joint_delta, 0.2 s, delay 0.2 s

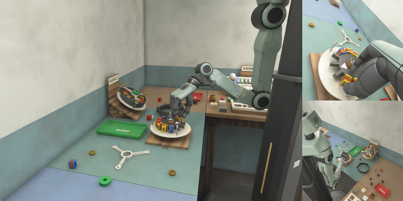R joints -62 -8 132 18 -84 -22, 198 397 106, 0 12 -99, 2 99 12, 19, tips 19 29 149, 20 85 150, 9 50 87, -14 49 79. Torso joints 654. Base. Camera -581 990 512, 83 -46 -32, -48 -87 0

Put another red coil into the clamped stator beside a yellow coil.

R591573550569361471499t500501500i500499500m499501502r500500500 B500500500
